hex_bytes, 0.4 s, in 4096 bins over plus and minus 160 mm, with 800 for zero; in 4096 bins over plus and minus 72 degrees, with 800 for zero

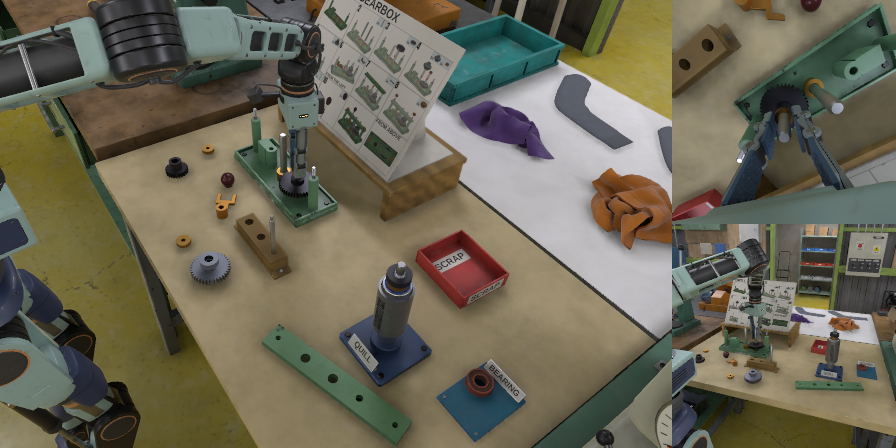R -47 727 900, 0 100 0, -29 0 96, 26. Base. Camera 826, 3 71 70, 100 -5 0

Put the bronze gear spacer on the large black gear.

8007FF8BA800800800E15800800800
